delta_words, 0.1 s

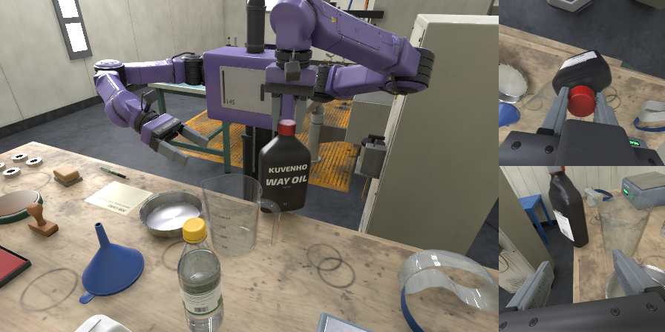R -138 329 625, 86 38 -35, -38 0 -93, 86. L 83 237 567, 0 100 0, 95 0 -32, 38. Camera 479, 0 51 86, 100 0 0

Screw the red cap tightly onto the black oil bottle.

R right 0 L right 26 up 2 near 27 ccw 12 close 10
